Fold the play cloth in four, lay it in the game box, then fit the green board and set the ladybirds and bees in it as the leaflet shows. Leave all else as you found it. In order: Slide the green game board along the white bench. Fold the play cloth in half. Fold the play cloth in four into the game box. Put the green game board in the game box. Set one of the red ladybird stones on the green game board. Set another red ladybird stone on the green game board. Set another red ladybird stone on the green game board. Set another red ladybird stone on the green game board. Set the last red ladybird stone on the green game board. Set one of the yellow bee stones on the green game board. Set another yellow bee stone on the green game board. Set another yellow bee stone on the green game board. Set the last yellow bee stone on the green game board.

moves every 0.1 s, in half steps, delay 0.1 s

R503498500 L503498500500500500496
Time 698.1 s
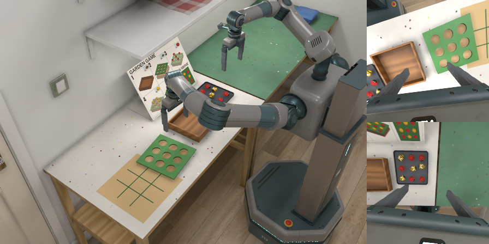C544 R562797671500600500569500572128e632741719 L487818580500600500431500428128e526736506

L497502487500498500500
L490508468500494500490
L477518440500486500500
L466528409500480500495
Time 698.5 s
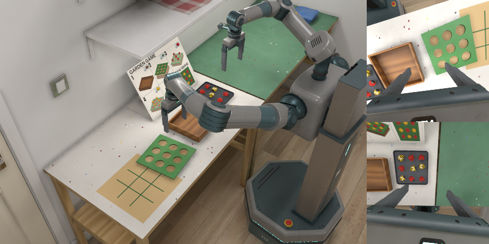C544 R562797671500600500569500572128e631741719 L485820576500600500433500426114e527739502

L456534390500476500500
L454538381499474502500
L459534396499478502500
L471526419497482500500
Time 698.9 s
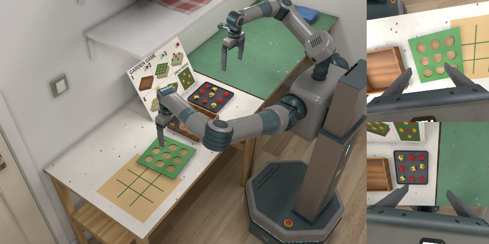C544 R562797671500600500569500572128e631741719 L478826559500600501443501418109e529749492

L483514449
L493506474497494500500
L499500489
hold
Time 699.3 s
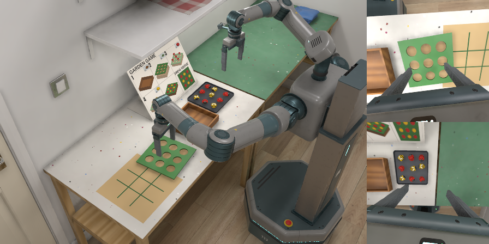C544 R562797671500600500569500572128e632741719 L475829550501600500448501414109e531757486

hold
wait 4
L506496499
L506494499
hold
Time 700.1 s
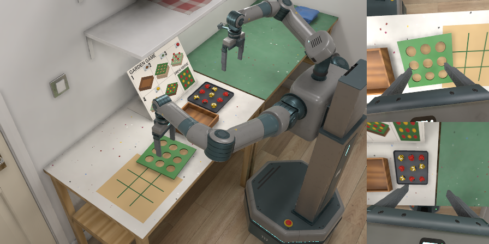C544 R562797671500600500569500572128e632741719 L475829550500600500449500414109e531757486

hold
hold
L504516498
L504536498
L504554498
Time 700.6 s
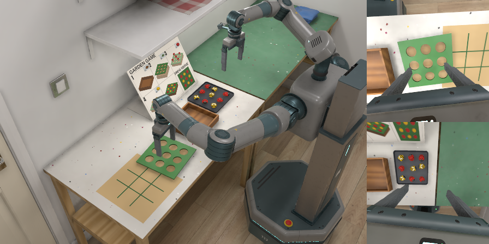C544 R562797671500600500569500572128e632741719 L475830550500600500449500414109e531758486

L503558500
L504552501
L504542501
L503530500
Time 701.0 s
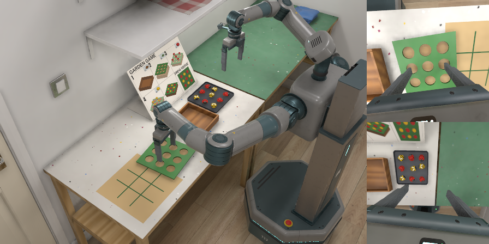C544 R562797671500600500569500572128e632741719 L475840550501600500449500414109e529763485

L503522500
L504512498
L504504498502500501461
hold
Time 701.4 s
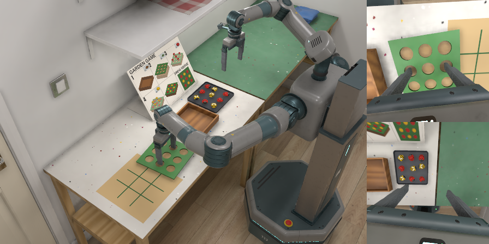C544 R562797671500600500569500572128e632741719 L475844550501600500449500414109e529765485

hold
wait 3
L503494500
L503482500
L503468500
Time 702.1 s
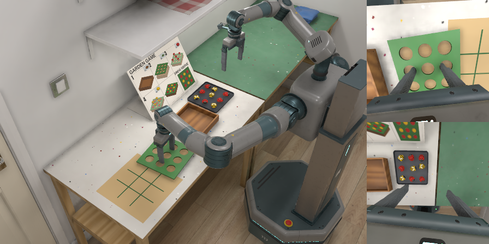C544 R562797671500600500569500572128e632741719 L475844550500600500449500414083e529765485

L503456500
L504454498
L504466498
hold
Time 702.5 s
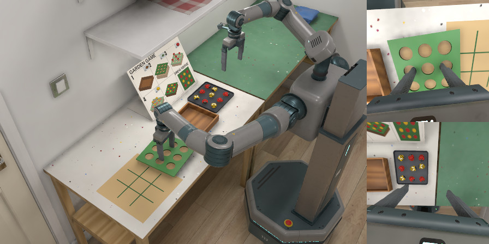C544 R562797671500600500569500572128e632741719 L475838550500600501449500414083e530762485

L503490500
hold
hold
hold
hold
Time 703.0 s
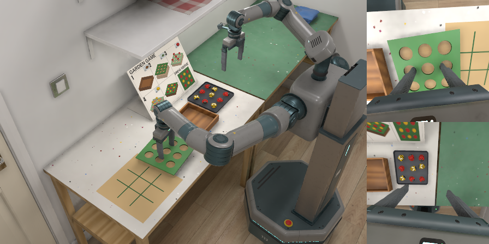C544 R562797671500600500569500572128e632741719 L475836550500600501449500414083e530761485

L493496518499502502500e485482524
L485496537e476456548
L474498559500506500500
L470498574500506500500
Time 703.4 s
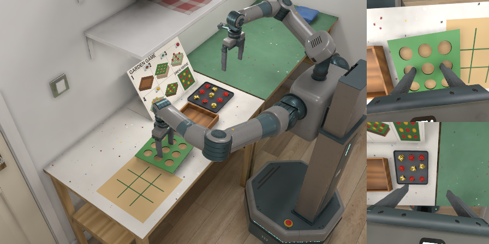C544 R562797671500600500569500572128e632741719 L473836555500600500447500415083e527755491

L465500583502508501500
L462504586502508501500
L467512577
L479522550502504501500
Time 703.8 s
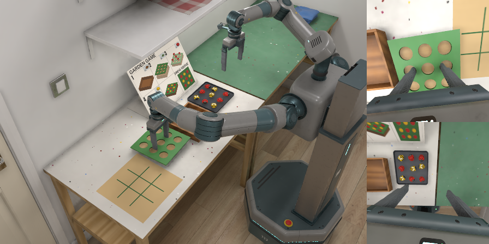C544 R562797671500600500569500572128e632741719 L466838569501600499444500417083e520748507

L491528524
L499526504
L503518500
hold
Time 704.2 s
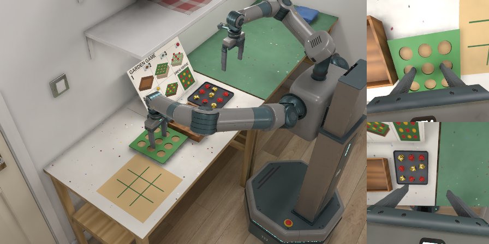C544 R562797671500600500569500572128e632741719 L465843572500600500443500418083e518748510

L503500500500500500517
L503496500
hold
hold
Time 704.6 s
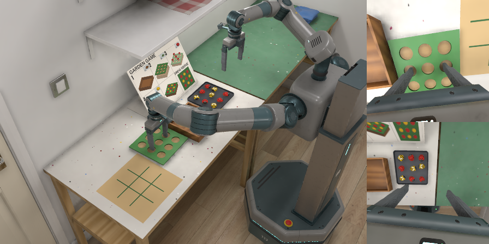C544 R562797671500600500569500572128e632741719 L465843572500600500443500418100e517749510

L503492500
L503476500
L503458500
L503448500
L504452498
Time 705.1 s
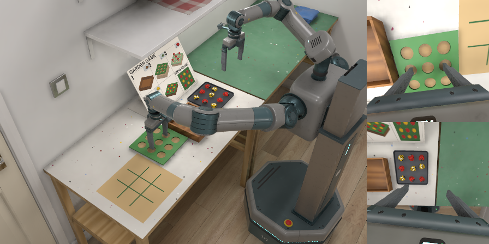C544 R562797671500600500569500572128e632741719 L465840572500600500443500418100e518748510

L503468500
hold
hold
hold
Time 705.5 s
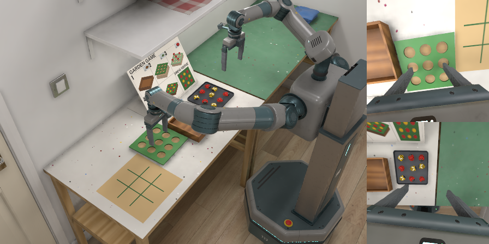C544 R562797671500600500569500572128e632741719 L465835572500600500443500418100e519746510

hold
B500503502
B499511505
B498520509
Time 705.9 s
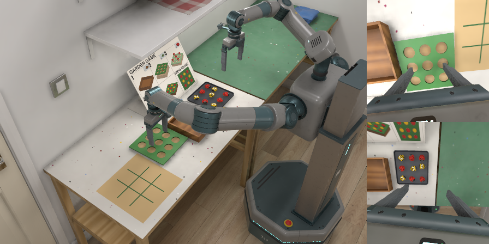C544 R561797669500600500569500572128e629741717 L464834570500600500444500417100e518746507

B497529514
B495537518
B494544521
B494550524
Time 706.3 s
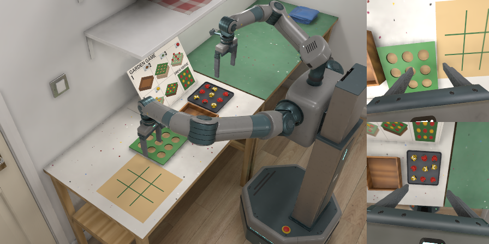C544 R548797651500600500565500576128e614741703 L456835547500600500448500415100e514746488

B493556527
B492561530
B492564531
B491566532
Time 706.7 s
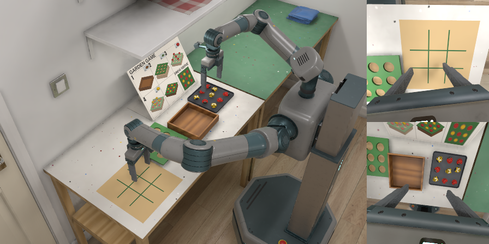C544 R527797620500600500558500581128e588741677 L445835508500600500456500410100e507746454

B491567533
B491567533
B492566532
B492563530
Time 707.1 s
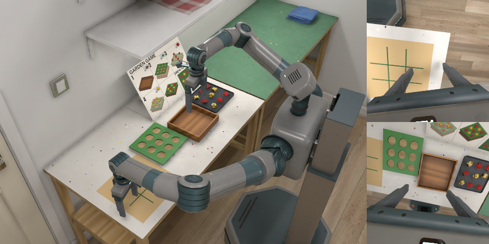C544 R507797583500600500550500587128e563741646 L436835464500600500465500407100e504746416

B493559529
B493553526
B494547523
B495541520
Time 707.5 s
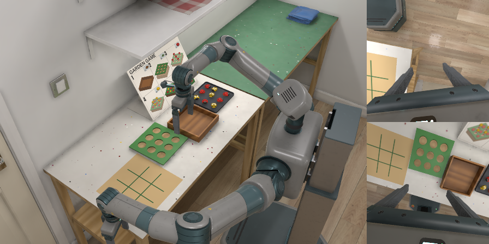C544 R495797554500600500544500590128e548741625 L433835431500600500471500404100e504746391

B496533516
B497524512
B498516508
hold
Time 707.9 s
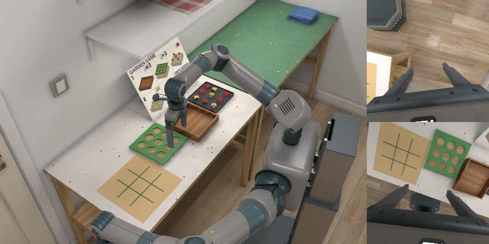C544 R489797536500600500540499592128e538741607 L432835410500600500476500403100e505746372

hold
hold
hold
hold
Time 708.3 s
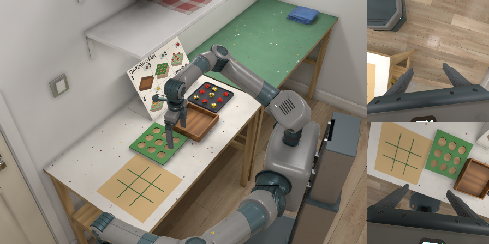C544 R489797536500600500540500592128e537741605 L433834409500600500476500403100e505746370

R497506497500512500492 L501498514500512500495
R490516499500526500474 L500494534500526500484
R480530502500546500500 L500492562500544500500
R472538500500562500482 L497492581500558500473
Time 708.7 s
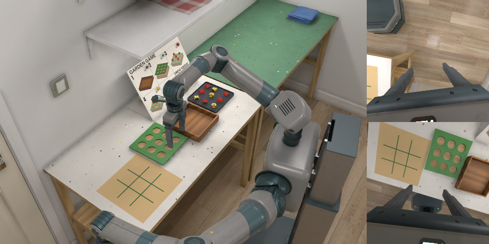C544 R487799535501600500551500586102e536742604 L432834414500600500464500407100e503745372

R467544499500572500500 L497494594500568500500
R466548497500576503482 L496494598502574501461
R467548496500576503500e485506480 L498492600502574501500
R467548496500576503483 L498492600502574501489
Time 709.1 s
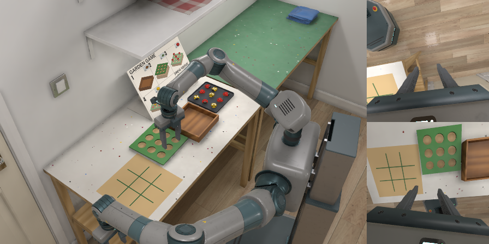C544 R482807535500600500580499560066e534743602 L431834428501600500432500426061e498742379

R466546497500576500500 L498492600502574501500
R466548497500576500483 L498494600500574500488
R464550496499576502500 L496492601500574500500
R464548496500576503500 L496492601502574501493
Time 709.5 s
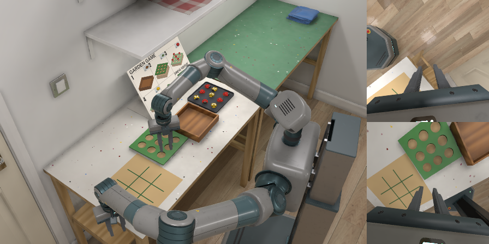C544 R474816534501600500599499513031e530746598 L430833447500600499405500468038e490740392

R466548497500578503500 L499492601502574501500
R467546496500578503500e479516472 L498492600502574501500
R466546497499576502500e481516473 L498494600502574501500
R467544496499572502500 L498494600502574501500
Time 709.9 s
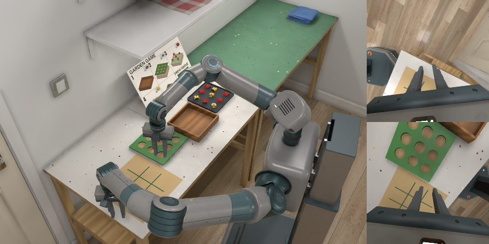C544 R468825533500600500594500467031e527748594 L429832465500600500401500512031e484740404

R473538498500558500500 L499494598500574500500
R481526497502542501500 L497492594500570500500
R491514498502524501500 L498494577502556501500
R497504500500512503500 L499494557502542501500
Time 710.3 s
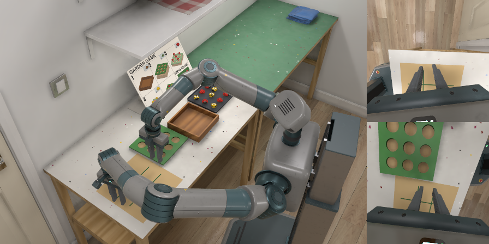C544 R464831533501600501581500441031e525750590 L428831481500600499414501551031e479741416

L500496531502524501500
L501496514
hold
hold
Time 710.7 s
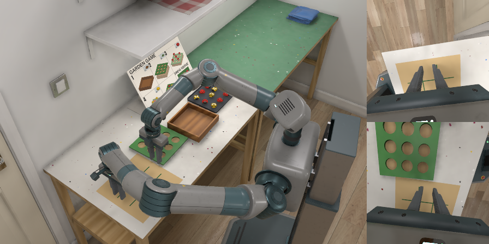C544 R464831533500600500580500440031e525750590 L427831484500600500420500560031e478742418

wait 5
R504496501
R506496502
hold
hold
hold
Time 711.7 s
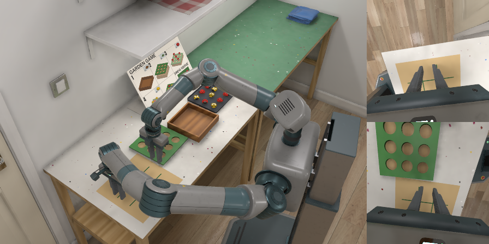C544 R464831533500600500580500440031e526750591 L427831484500600500420500560031e478742418

R503520500 L503518500
R503542500 L503538500
R503562497 L503558500
R503566497 L501564498
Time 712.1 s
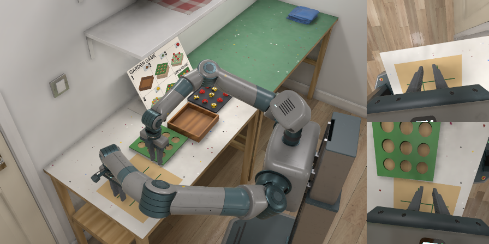C544 R464836533500600500580500440031e524753591 L427836484500600500420500560031e476744419

R503556497 L503556500
R503540500 L503542500
R503524500 L504526501
R504514501 L504514501
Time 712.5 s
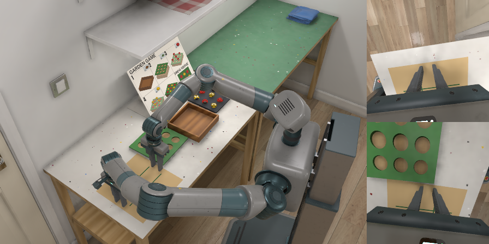C544 R464845532500600500580500440031e523757591 L427845484500600500420500560031e475748419

R503508500 L503506500
L502502501
R502502501500498500497
hold
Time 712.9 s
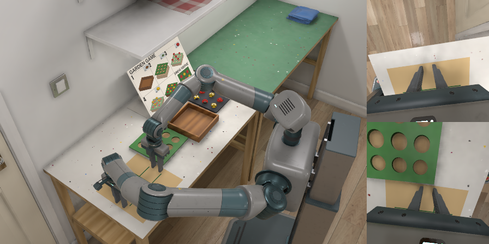C544 R464846532500600500580500440029e523758591 L427846484500600500420500560031e475748419

hold
hold
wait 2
R502502501500502500492 L502502501500500500490
R502502501500502500490 L502502501500500500490
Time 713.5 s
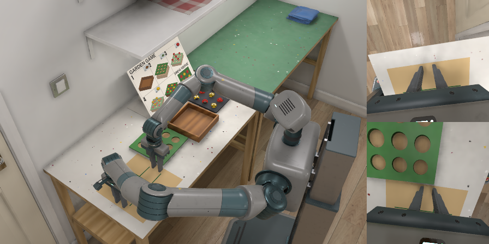C544 R464846532500600500580500440027e523758591 L427846484500600500420500560021e474748419

R502502501500502500490 L503502500500500500490
R502502501500500500491 L503502500500500500490
R503502500500500500491 L503502500500500500495
R503502500500500500495 L503502500500500500495
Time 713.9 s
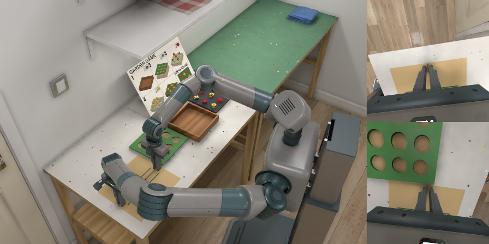C544 R464846532500600500580500440007e523758591 L427846484500600500420500560011e474748419

L503502500500500500494
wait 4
R503500500 L502500501
R503488500 L503488500
R503472500502498501500 L503472500502500501500
R503452500506498508500 L503452500506500508500
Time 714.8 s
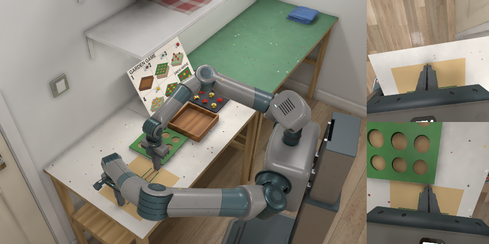C544 R464845532500600500580500440002e523757591 L427845484500600500420500560002e475747419

R504436501511500515500e515444489 L504436501511500515500
R503426503516500521500e521428484 L503426503516500521500
R500422503518500525500 L500420503518500525500
R497420503515500520500 L497420503515500520500
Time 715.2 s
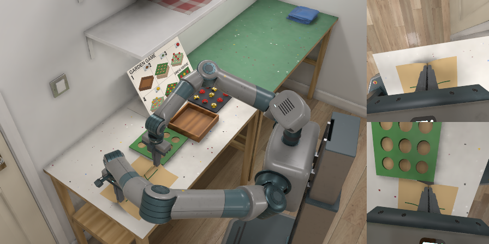C544 R464835532491599507580511441002e527746589 L427835484491599507421489560002e480742410

R495422506510500513500 L495420506510500513500
R492422509 L492422509
R490422512 L490424512502500501500
R491428511 L490430509
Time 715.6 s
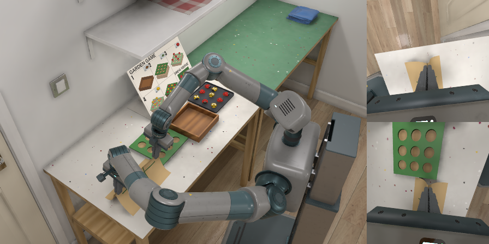C544 R463821533483598512578521441002e530738588 L426821485483598513422479559002e484737407

R492440509 L492440509
R496462505 L498460506
L500480503
L502494501
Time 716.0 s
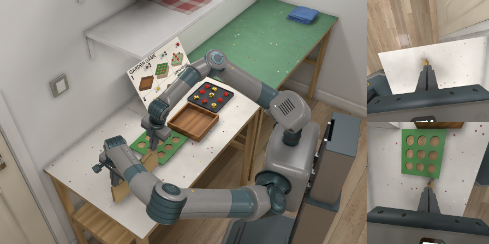C544 R461812534484598512578521441002e531735587 L424812486484598513422479559002e485734409

hold
hold
hold
hold
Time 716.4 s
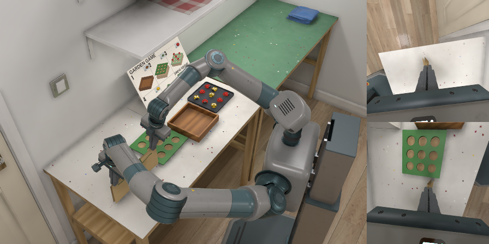C544 R461812534484598513578521442002e531735587 L424812486484598513422479559002e485734409

hold
hold
hold
hold
R519510490503500503500 L517508488502500504500
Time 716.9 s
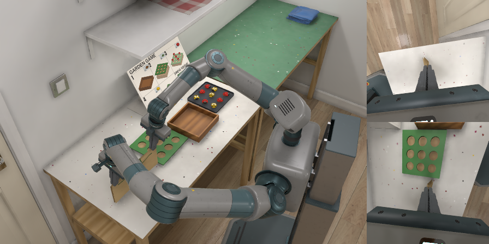C544 R461812534483598513578521442002e531735587 L424812486484598513422479559002e485734409

R534522478503500505500 L532522477503500505500
R547534466508500509500 L547534466508500509500
R553540461508500512500e502482478 L553540461509500510500
R555546460511500515500 L555544460511500515500
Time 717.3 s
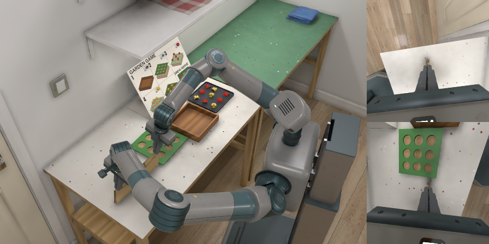C544 R467817530479596516577527442002e532733585 L431817481479596516423473558002e488736399

R555548462513500516500 L553548461513500516500
R554548464512500517500 L554548464514500517500e529546415
R554550464512500517500 L554548464514500517500e529554415
R552548465512500517500 L552548465513500516500e528556422
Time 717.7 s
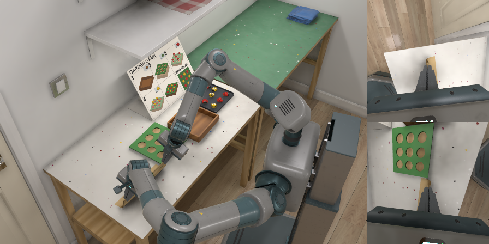C544 R476826523469592523574539445002e532729578 L439826475469592523426461555002e494743384

R549544466513500516500 L549544466513500516500e530560426
R545542467511500515500 L547542469511500515500e529560433
R543538471510500513500 L543538471510500513500e530564436
R541536472510500513500 L541536472508500512500
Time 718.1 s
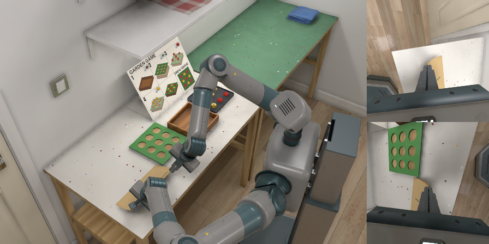C544 R484834517460587529570549448002e530728566 L447834469461587530430451552002e500753371

R541536472511500512500 L540536474508500512500
R537534474508500509500 L537532474508500509500
R534530478506500508500 L535528477506500508500
R528524482e485520464 L528522482
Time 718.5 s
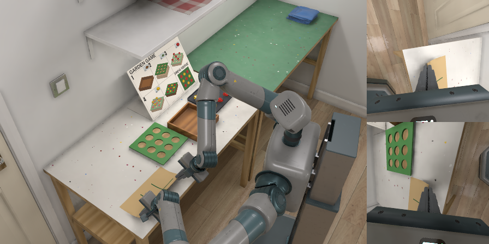C544 R490839513455583534567556450002e529729557 L453839465456583533433445550002e504761364

R524520486e483526480 L524520486
R515512492e487522494 L515512492
R508506496
hold
